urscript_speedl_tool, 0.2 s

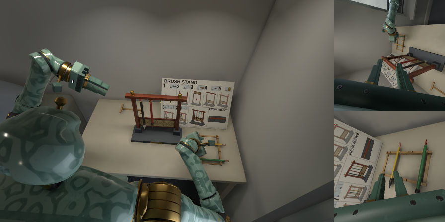R 196 770 477, 51 66 55, 37 41 -83, 21. L -231 443 503, 86 51 -7, -49 85 20, 33. Base. Camera 893, 1 74 67, 100 -2 0

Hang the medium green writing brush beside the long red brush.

speedl(in_tool([-0.030, 0.082, 0.005, -0.05, -0.51, 0.49]), a=5) # right
rq_move(206) # right
speedl(in_tool([0.014, -0.017, -0.004, 0.15, -0.12, 0.67]), a=5) # left
rq_move(179) # left
set_base([0.000, 0.000, 0.00])
